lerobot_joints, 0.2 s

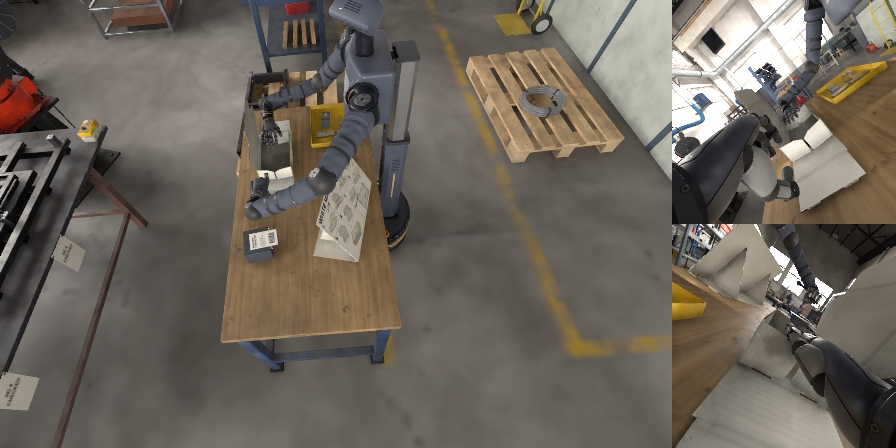R joints 29 21 -27 60 99 -85 -90, 486 -99 5, -16 50 -85, -3 86 51, 27, tips 53 105 73, 27 141 100, 4 153 102, -18 145 97, -40 123 83. L joints 80 61 -113 69 -9 76 62, 485 307 141, -2 -53 -85, 3 85 -53, 24, tips 17 -20 106, 17 -74 108, 6 -44 74, -10 -41 66, -21 -39 59. Torso joints 742. Base. Camera 185 1219 1280, 2 -53 -85, -100 6 -6
{"right_j1.pos": 28.9, "right_j2.pos": 20.7, "right_j3.pos": -26.6, "right_j4.pos": 60.1, "right_j5.pos": 98.7, "right_j6.pos": -84.9, "right_j7.pos": -90.0, "right_grip.pos": 28, "right_thumb_x.pos": 52.8, "right_thumb_y.pos": 105.1, "right_thumb_z.pos": 72.7, "right_index_x.pos": 26.6, "right_index_y.pos": 141.0, "right_index_z.pos": 100.2, "right_middle_x.pos": 4.2, "right_middle_y.pos": 153.3, "right_middle_z.pos": 102.2, "right_ring_x.pos": -17.8, "right_ring_y.pos": 144.9, "right_ring_z.pos": 96.9, "right_little_x.pos": -40.2, "right_little_y.pos": 123.1, "right_little_z.pos": 82.6, "left_j1.pos": 80.5, "left_j2.pos": 61.5, "left_j3.pos": -112.9, "left_j4.pos": 68.8, "left_j5.pos": -8.8, "left_j6.pos": 76.0, "left_j7.pos": 62.3, "left_grip.pos": 25, "left_thumb_x.pos": 16.8, "left_thumb_y.pos": -19.8, "left_thumb_z.pos": 106.0, "left_index_x.pos": 16.7, "left_index_y.pos": -74.3, "left_index_z.pos": 107.8, "left_middle_x.pos": 6.4, "left_middle_y.pos": -43.9, "left_middle_z.pos": 73.9, "left_ring_x.pos": -10.1, "left_ring_y.pos": -40.6, "left_ring_z.pos": 65.9, "left_little_x.pos": -21.2, "left_little_y.pos": -39.4, "left_little_z.pos": 59.4, "t1.pos": 742.4, "forward.pos": 0.0, "left.pos": 0.0, "turn_left.pos": 0.0}

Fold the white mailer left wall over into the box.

{"right_j1.pos": 29.1, "right_j2.pos": 19.9, "right_j3.pos": -27.1, "right_j4.pos": 56.8, "right_j5.pos": 98.0, "right_j6.pos": -85.0, "right_j7.pos": -91.7, "right_grip.pos": 32, "right_thumb_x.pos": 52.5, "right_thumb_y.pos": 102.2, "right_thumb_z.pos": 78.1, "right_index_x.pos": 26.6, "right_index_y.pos": 141.9, "right_index_z.pos": 99.2, "right_middle_x.pos": 4.3, "right_middle_y.pos": 153.1, "right_middle_z.pos": 102.2, "right_ring_x.pos": -17.7, "right_ring_y.pos": 145.1, "right_ring_z.pos": 97.7, "right_little_x.pos": -40.8, "right_little_y.pos": 122.3, "right_little_z.pos": 83.1, "left_j1.pos": 78.3, "left_j2.pos": 59.8, "left_j3.pos": -112.2, "left_j4.pos": 62.9, "left_j5.pos": -7.6, "left_j6.pos": 80.7, "left_j7.pos": 60.1, "left_grip.pos": 25, "left_thumb_x.pos": 17.0, "left_thumb_y.pos": -20.5, "left_thumb_z.pos": 105.2, "left_index_x.pos": 16.8, "left_index_y.pos": -74.0, "left_index_z.pos": 107.7, "left_middle_x.pos": 6.4, "left_middle_y.pos": -43.9, "left_middle_z.pos": 74.0, "left_ring_x.pos": -10.1, "left_ring_y.pos": -40.6, "left_ring_z.pos": 66.0, "left_little_x.pos": -21.7, "left_little_y.pos": -39.5, "left_little_z.pos": 58.8, "t1.pos": 741.4, "forward.pos": 0.0, "left.pos": 0.0, "turn_left.pos": 0.0}
